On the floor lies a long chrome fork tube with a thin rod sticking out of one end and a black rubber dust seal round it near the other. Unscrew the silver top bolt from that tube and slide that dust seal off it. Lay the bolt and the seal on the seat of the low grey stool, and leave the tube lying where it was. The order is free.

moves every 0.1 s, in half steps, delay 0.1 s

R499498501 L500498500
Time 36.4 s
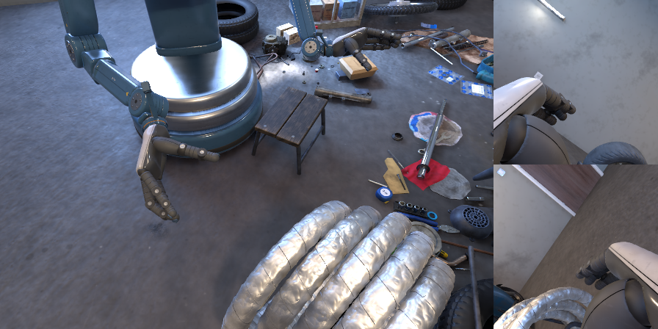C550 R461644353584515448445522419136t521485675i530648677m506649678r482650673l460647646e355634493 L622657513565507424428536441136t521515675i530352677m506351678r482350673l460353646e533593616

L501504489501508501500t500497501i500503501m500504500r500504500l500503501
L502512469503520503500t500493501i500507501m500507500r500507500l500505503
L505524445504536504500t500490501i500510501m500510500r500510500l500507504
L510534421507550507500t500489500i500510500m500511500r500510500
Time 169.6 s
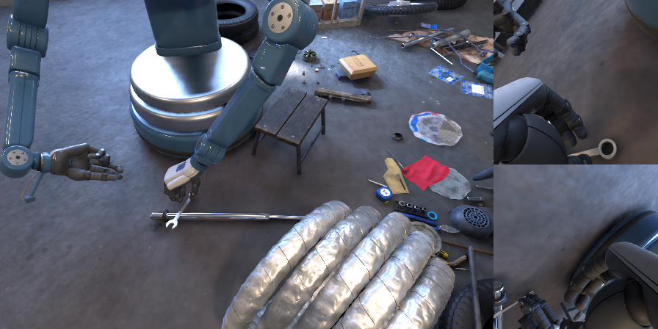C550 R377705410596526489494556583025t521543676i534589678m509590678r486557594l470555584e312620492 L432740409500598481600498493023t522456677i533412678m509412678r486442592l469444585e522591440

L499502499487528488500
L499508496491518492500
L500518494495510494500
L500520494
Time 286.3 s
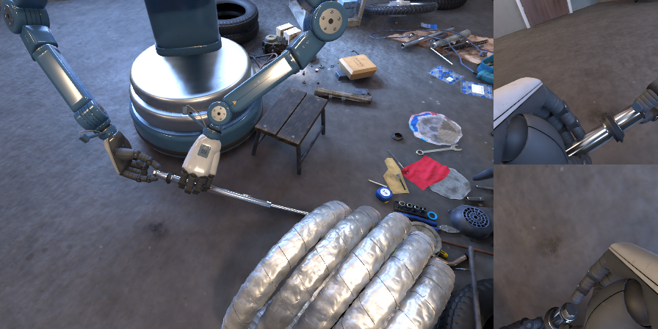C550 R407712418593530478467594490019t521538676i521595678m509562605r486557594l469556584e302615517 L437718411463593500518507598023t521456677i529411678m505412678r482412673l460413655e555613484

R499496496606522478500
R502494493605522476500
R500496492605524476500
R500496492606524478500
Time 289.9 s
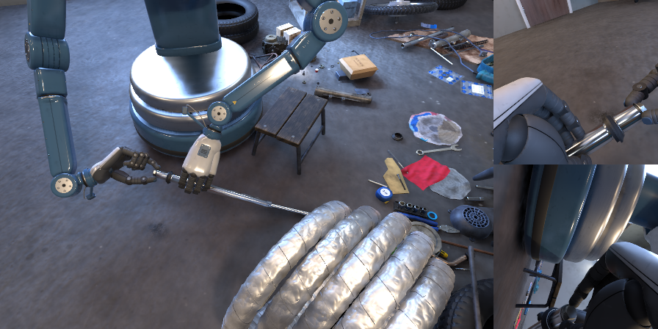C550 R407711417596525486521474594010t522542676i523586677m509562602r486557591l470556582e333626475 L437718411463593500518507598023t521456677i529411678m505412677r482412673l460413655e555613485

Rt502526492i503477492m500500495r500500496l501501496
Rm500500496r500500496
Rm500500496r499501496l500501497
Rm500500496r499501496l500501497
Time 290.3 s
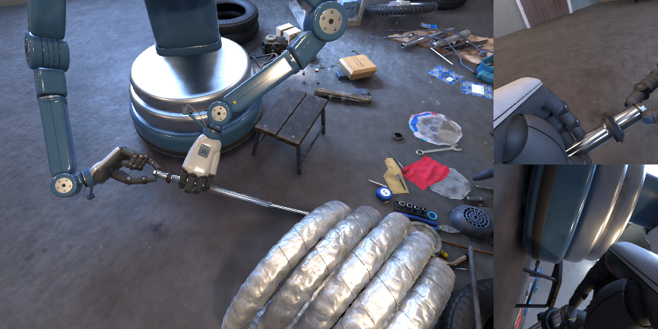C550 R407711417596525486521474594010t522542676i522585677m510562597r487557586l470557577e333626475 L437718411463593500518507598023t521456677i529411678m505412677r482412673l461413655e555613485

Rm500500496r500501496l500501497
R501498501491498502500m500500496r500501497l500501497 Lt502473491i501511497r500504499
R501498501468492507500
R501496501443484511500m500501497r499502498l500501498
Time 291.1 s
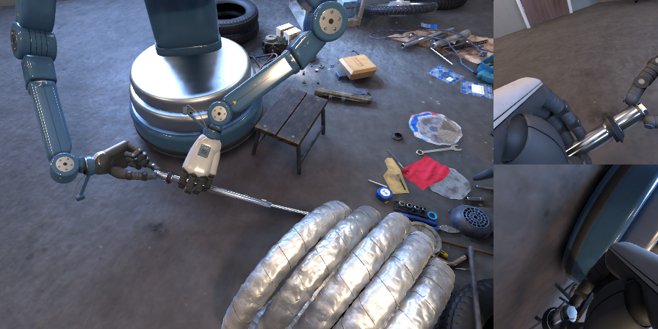C550 R407712418595528486503538593011t522542676i522585677m509563589r486560580l469559572e319623485 L437718411463593500518507598023t521456677i531411678m505412677r481413673l460413655e555613485

R500496503395472521500
R500496503395472521500
R501498504394474522500
R501498504394474522500
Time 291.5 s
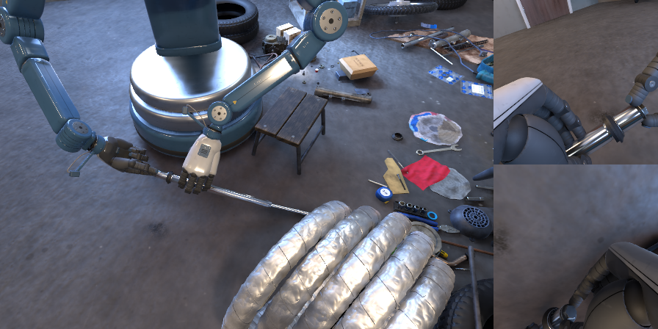C550 R407712418594531484477589538010t522543676i522586677m509564589r486561580l469559572e304616499 L437717411463593500518507598023t521456677i531411678m505412677r481413673l461413655e555613485

R501498504395474521500
R501496501395476521500
R501498501397478520500
R500500503400478517500t501523493
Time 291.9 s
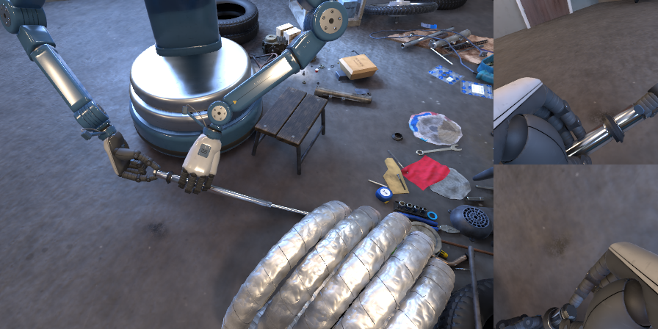C550 R407712418593531481464584460010t522545676i522587678m509564589r486561580l469559572e300614516 L437717411463593500518507598023t521456677i531411678m505412677r481413673l460413655e555613485

R500500503406480517500
R501502501408482518500t501521493i504477491
R503502503411482515500
R504504502413480514500t501513496i503481493
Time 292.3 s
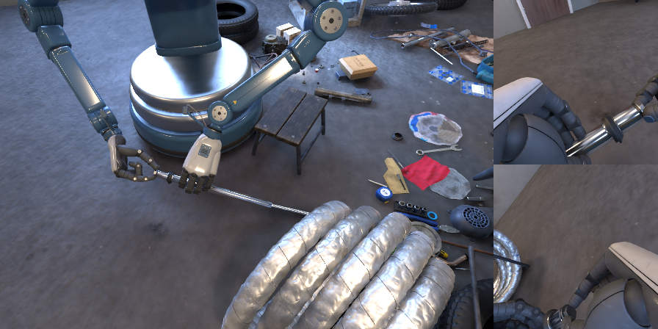C550 R406712417593529478468533411005t521549675i522586677m509564588r486561580l469559572e308619529 L437717411463593500518507598023t520456677i531411678m505412677r481413673l460413655e555613485

R503502500414480515500m500500501l500500501e575544484
R504502499416480514500
R504502499416480514500t502513496m500500502r500500501
R503502497420480512500 Lt504472491i499511497m501510496r501504499
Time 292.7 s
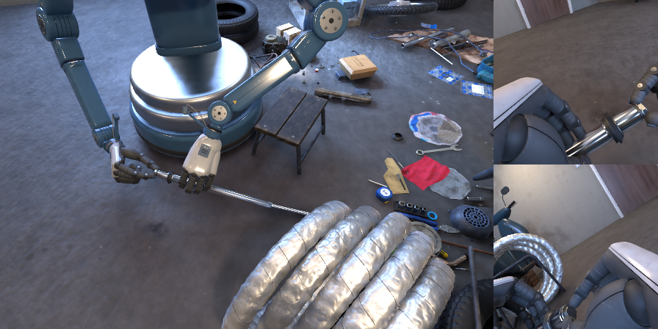C550 R406712418594526476484471406005t521548675i522586677m509564589r486561580l469559572e321626526 L437717411463593500518507598023t520456677i531412678m505412677r481413673l460413655e555613485

R503502497430480512500
R504500499447484510500
R504500499473492503500
R504500499493496498500t503511497i503483494m500500501l501499501
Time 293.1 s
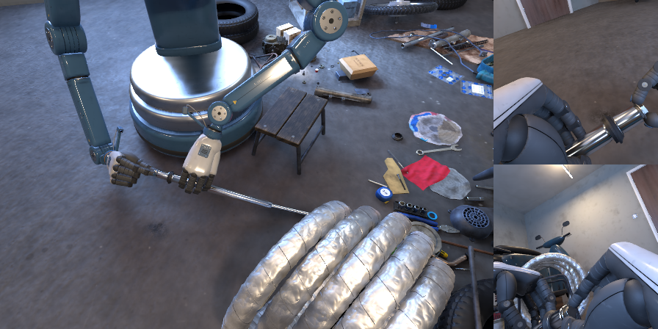C550 R406712418594524476499431428005t521548675i522586677m509564590r486561580l469559573e332632511 L437718411463593500518507598023t520456677i530412678m506412677r482413673l460413655e555613485

hold
Rt503508498i503485495m500500502r500499501
Rt501504499i501492498m500500501 Lt505472490r501505498
Rt500501500i500499500m500500499r500500499l500501500
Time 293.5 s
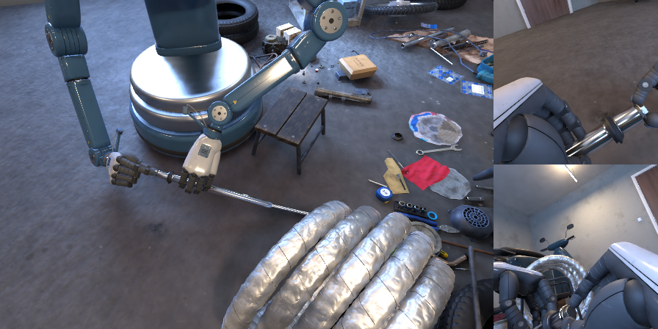C550 R406712418595523477500430429006t521547675i523585677m509563591r486560581l469558574e333632508 L437717411463593500518507598023t520456677i530412678m506412677r482413673l460413655e555613485

Rt500500499i499501500m500500499r500501499
Rt501500500
Rt501499500i500501500
R503500497i500501500
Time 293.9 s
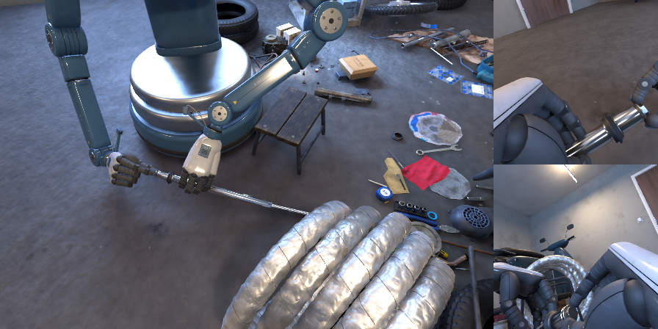C550 R406712418595523477500430429008t520546675i522588677m509563590r486561581l469559573e333632508 L437718411463593500518507598023t520456676i530411678m506412677r482413673l460413655e555613485

Rt501496500i500504500
Rt501496500
Ri500503499
Ri500501500 Lt505473491i499512496
Rt500499501i499502501m500499506r500497504l500499502
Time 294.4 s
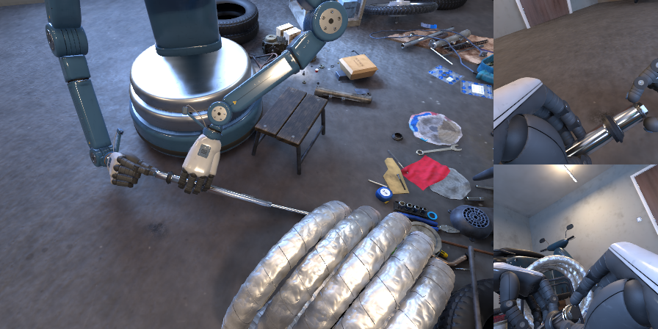C550 R407712418595523477499430428014t521542675i522591677m509563590r486561581l469559573e333632508 L437718411463593500518507598023t521456676i530411678m506412677r482413673l460413655e555613484

Rt500497501i499502501r500497505l501497506
Ri500502500r500496506l501498504
Rt501498501i500501500m500497506r500499508l502497505
R500498500516504497500t501498501m500497506l501498504
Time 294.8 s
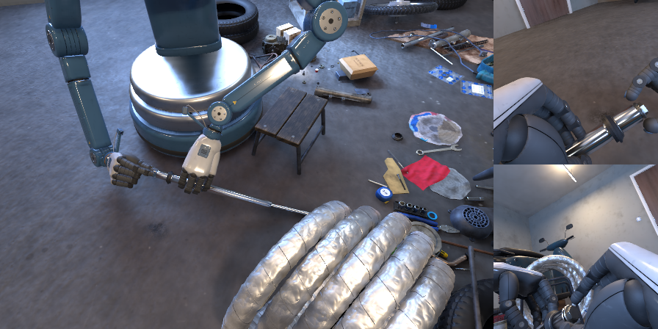C550 R407712417595523477499430428017t521540676i521594678m509562596r486557586l469557578e333632508 L437718411463593500518507598023t521456676i530411678m506412677r482413673l460413655e555613485

R501498501547514490500m500498505r499501505l501498504
R500498503575522484500m500500503
R498496504584526484500m500501502r500500502l500500502
R497496503586526485500r500500501l500501502
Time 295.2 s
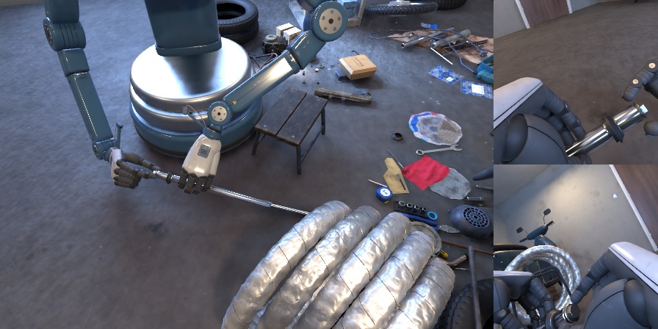C550 R407712417595523477490456411018t521538677i522595678m509559602r486557593l470554583e327630518 L437718411463593500518507598023t521456676i530411678m506412677r482413673l460413655e555613485

R498496504586526485500m499502502
R500496503586526485500
R501496504586526485500
R501494504586524485500m500501502
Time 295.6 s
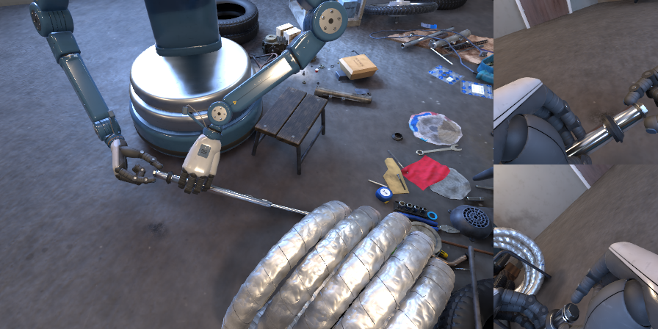C550 R407712417594526476471518406019t521538677i522595678m509561604r486557594l470555584e314622529 L437718411463593500518507598023t521456676i530411678m506412677r482413673l460413655e555613485

R501494501586524485500
R501496501589522485500
R503496500590522484500e453478421
R500496497590522484500 Lt506472491i499512496m500509496
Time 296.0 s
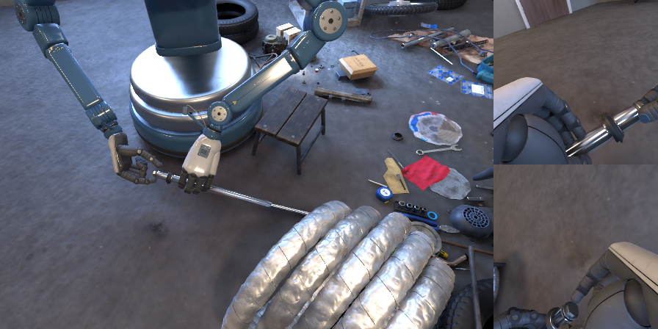C550 R407712418593529477463574443020t521538677i522595678m509561605r486557594l470555585e305617526 L437718411463593500518507598023t521456676i530411678m506412677r482413673l460413655e555613484

R500496500589520485500
R499496499589518482500
R499496496589518482500
R499496493589520482500
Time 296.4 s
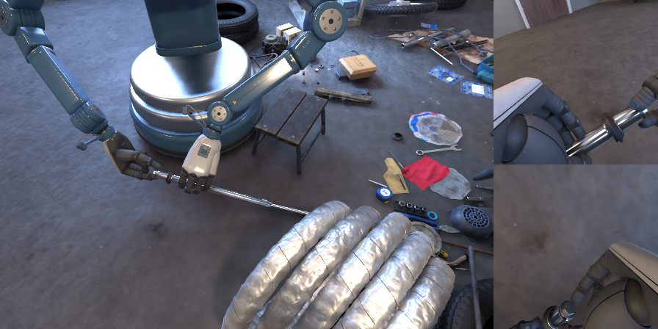C550 R407712419593531479470595508020t521538677i522595678m509561605r486557594l470555585e300614509 L437718411463593500518507598023t522456676i530411678m506412677r482413673l460413655e555613484

R499496493590520481500
R499496493582518481500
R500496492550510487500
R500498494520502495500
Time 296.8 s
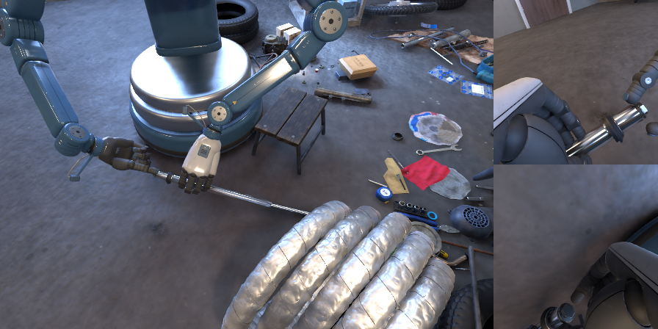C550 R407712419594531483489573568020t521538677i522595678m509561605r486557594l470555585e306617495 L437718411463593500518507598023t522456676i530411678m506412677r482413673l460413655e555613484

hold
hold
hold
hold
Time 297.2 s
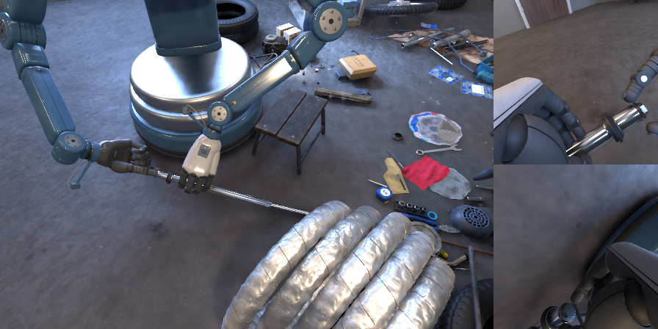C550 R407712418594530485491566574020t521538677i522595678m509561605r486557594l470555585e308618492 L437718411463593500518507598023t522456676i530411678m506412677r482413673l460413655e555613484

R500500494t500504500i500497500
R498500491t500505500i500495500
R499500493t500505500
Rt500505500i500495500
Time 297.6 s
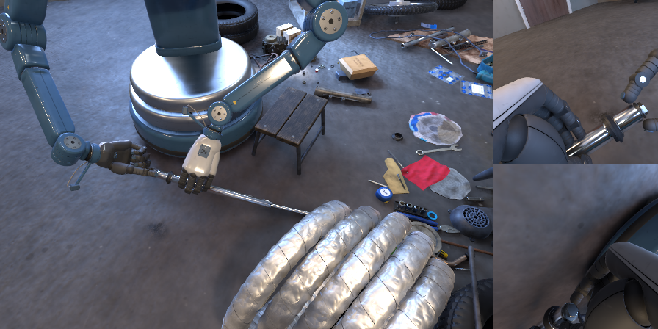C550 R407712417594530485491567574014t522541677i522592678m509561605r486557594l470555585e309618492 L437718411463593500518507598023t522456676i530411678m506412677r482413673l460413655e555613484

Rt500502499i500498499
R500498500497500500500t500510497i501490497m500500497r500500498l501500498
R500498500486496502500t502519494i503481494m500499495r500500496l501501496
R500498500473492506500t502525492i504475492r500500496e481488512
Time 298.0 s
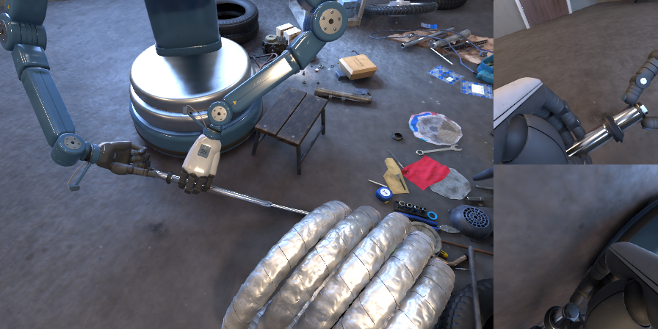C550 R407712417594530485491568573010t522545676i522589677m509562604r486557593l470555583e309618492 L437718411463593500518507598023t522456676i530411678m505412677r482413673l460413655e555613484

R500498503457488509500m500500495r500500496l501501496
R500496500444486512500t502525492m500500495r500500496l501501497
R500496503438484512500r500501496l501501497
R501496501437484513500m500500496r500501496l500501497 Lt504473491i499513496
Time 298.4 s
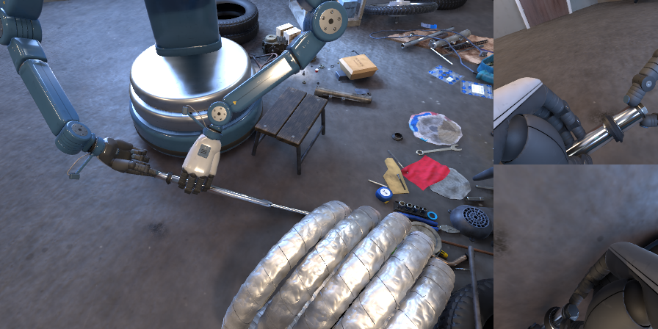C550 R407712417594531484479587545008t522545676i523588678m509561598r486557587l470557578e304616496 L437718411463593500518508598023t522456676i530411678m505412677r482413673l460413655e555613485

R501498501437486513500t502524492m500500496r500501496l500501497
R501498501437486513500
R500498503436486512500t502522493i503478493m500500496r500501496l500501497
R501496501436486512500
